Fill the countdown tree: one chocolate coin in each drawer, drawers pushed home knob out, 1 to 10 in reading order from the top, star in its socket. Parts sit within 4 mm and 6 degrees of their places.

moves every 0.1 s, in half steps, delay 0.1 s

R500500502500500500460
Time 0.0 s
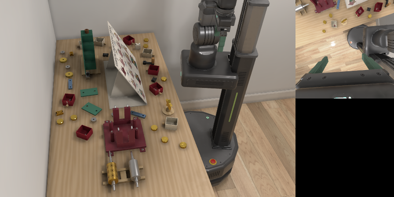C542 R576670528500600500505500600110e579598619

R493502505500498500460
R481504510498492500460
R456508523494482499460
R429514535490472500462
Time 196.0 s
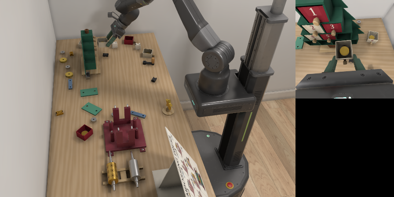C542 R444745644438577484475500597049e525632605

hold
hold
hold
R498498500
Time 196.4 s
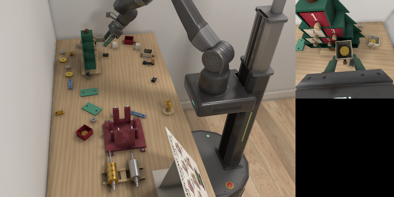C542 R441745643436575482473500596049e524633606

R494498499502500498500
R492500498
R492500498
R494500501
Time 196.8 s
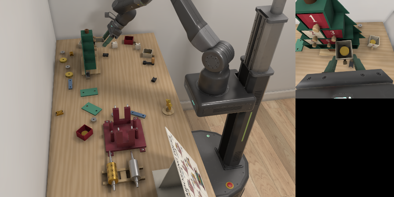C542 R439745643437576483473499596049e523634605

R494500499
R493498496500502498500
R489494494501506494500
R486492491502508492500
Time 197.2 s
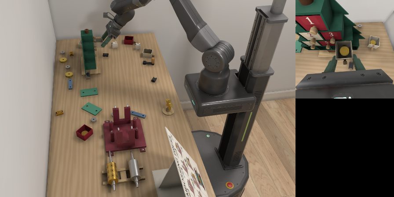C542 R438746643438577484474500597049e522635605

R480492489504508491500
R475492490504508491500
R475494490502508490500
R481496492
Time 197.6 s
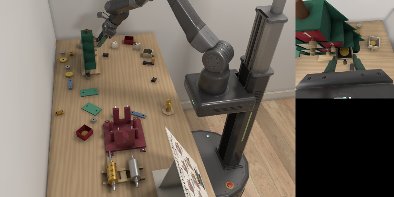C542 R433744641443581489480499598049e519634601

R489496495
R497498497
R500498498
hold
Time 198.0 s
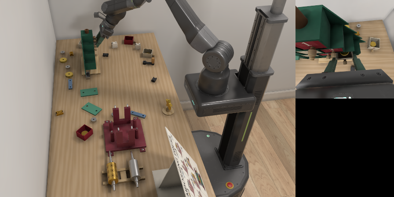C542 R430744641444582490481500598049e517635599

hold
R502498498500500500511
hold
hold
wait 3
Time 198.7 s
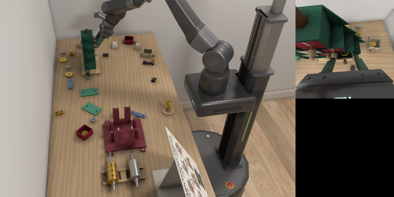C542 R430744641444582489481500598060e517635599

R510498500
R528502504
R534504505
R527504508
R513504513
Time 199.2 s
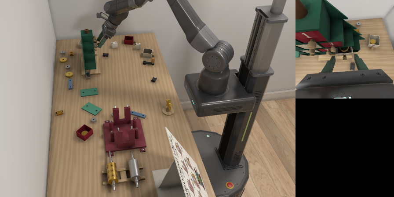C542 R434745641444582489481500598060e519634600

R503504521
R493502521
R485500513
R477498501
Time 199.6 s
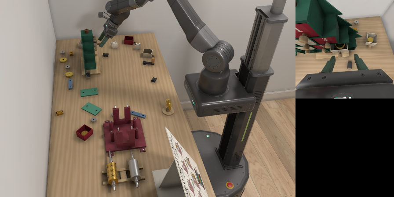C542 R435746645444582489481500598060e519636602

R472498496
R475496494
R481496494
R489498495
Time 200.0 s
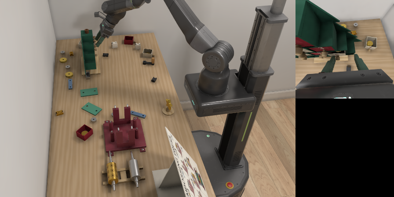C542 R429746646444582489481500598060e516639602

R495498497
hold
hold
R510496500
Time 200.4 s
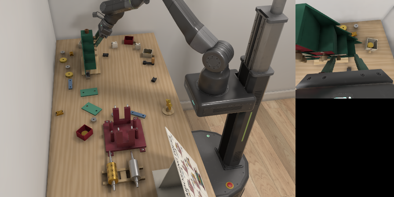C542 R428746645444582489481500598060e515639602

R520496500
R537494492
R546494475500502500506
R544496442
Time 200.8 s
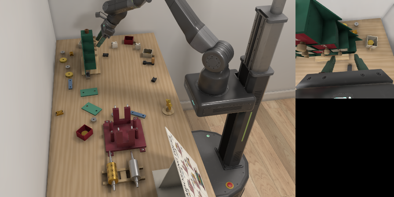C542 R433746644444582490481500598060e517637602

R538504410
R533508388
R529508377
R528508373
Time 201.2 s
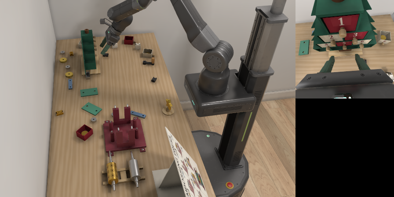C542 R440747624444582490482500598066e521628593

R528510373
R528510375
R528510375
R526508375498496502500
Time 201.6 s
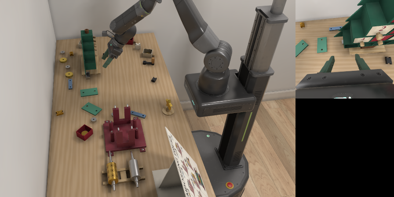C542 R446749597444582490482499598066e523622579

R522508374498492502500
R512508374500484500500
R499510373500474500500
R491510373500468500500
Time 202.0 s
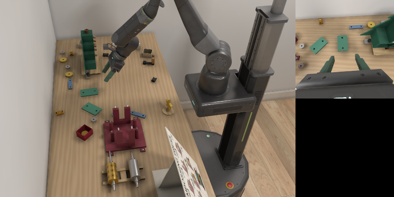C542 R449752569444582485474499597066e523620566

R487510372498464500500
R485508372498462500500
R485508374500460500500
R485508374500460500500
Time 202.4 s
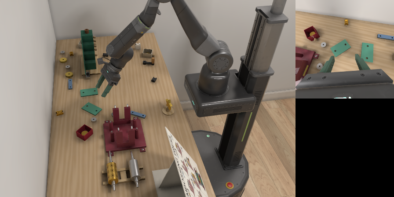C542 R446754542451582471449500586066e519622554

R485508374498462500500
R484510376498462500500
R486512380500464502500
R487516401500470502500
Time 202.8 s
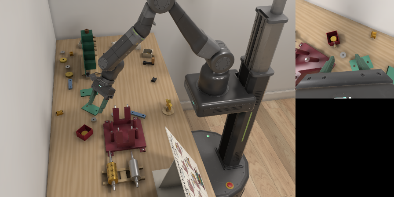C542 R443757515461582458427500568066e515627541

R490520424498478500500
R493518457498488500500
R496514481500494500500
R499506496
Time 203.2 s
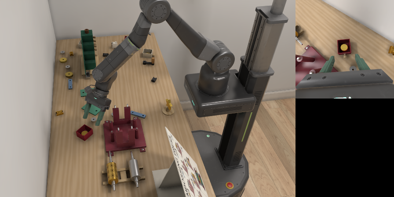C542 R440761500467582453418500557066e511633533

hold
hold
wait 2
R501498504
hold
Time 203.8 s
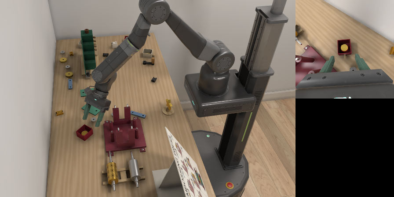C542 R440762500468582453418500557066e510634533

hold
hold
R498502498
R497508495
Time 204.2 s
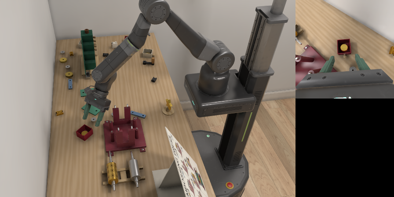C542 R440762500468582453418500557066e510634533

R494518489
R491526484
R489528483
R491524486
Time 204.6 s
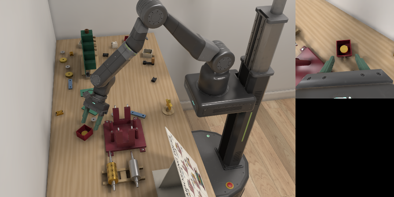C542 R438767498468582453418500557066e508638531

R494516490
R499510496
R500504498
hold
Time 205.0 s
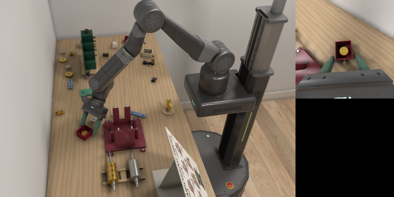C542 R437770496468582453418500557066e505641529

hold
R502498500500500502480
hold
hold
R500498502
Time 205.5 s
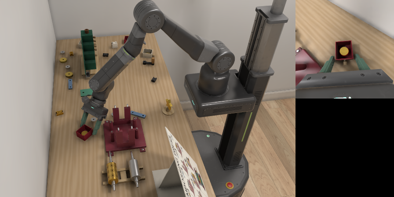C542 R437770495467582453418499557066e505642529

hold
hold
hold
hold
R502490502500500500496
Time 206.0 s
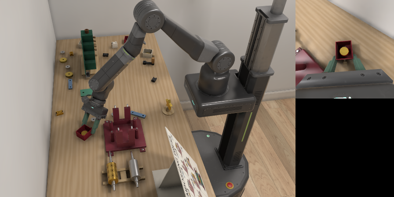C542 R437770495467582453418499557049e505642529

R501482504500502500500
R503476515
R506472528500504500500
R509474545498508500500
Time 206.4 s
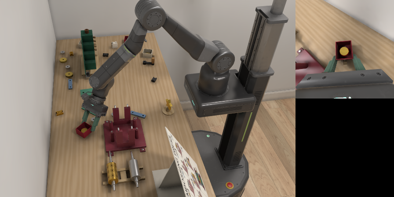C542 R437766498466582453418499558049e507639530

R510480557498512502500
R511486570500514502500
R513488579500514500500
R514488585500516500500
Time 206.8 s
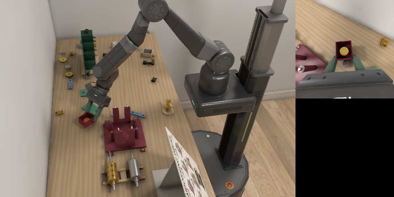C542 R439763511462581456424499565049e509634537

R515490591500516500500
R516490596500518502500
R515490600500518502500
R516488602500520500500
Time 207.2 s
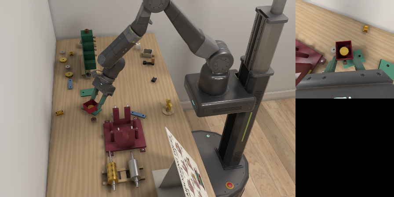C542 R442761531456581461433499574049e511630548

R518488604498520500500
R517488606500520502500
R517488608500520502500
R517488606500520500500
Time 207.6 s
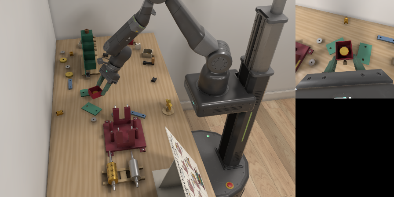C542 R445758554450580467445499583049e514627561

R517488606500520500500
R516488606500520502500
R517490606500520502500
R517492606500520500500
